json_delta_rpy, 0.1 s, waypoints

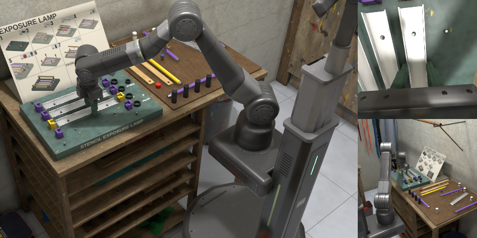R 459 462 53, 1 0 -100, -100 4 -1, 37. Base. Camera -714 1057 1135, 57 -50 -65, -62 -78 5

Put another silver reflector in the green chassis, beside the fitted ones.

{"arm": {"position": {"x": -2.7, "y": -1.3, "z": -3.8}, "rotation": {"roll": -0.3, "pitch": 1.0, "yaw": 2.0}, "grip": 0.24}, "base": {"forward": -0.1, "left": -0.2, "turn_left": 0.0}}
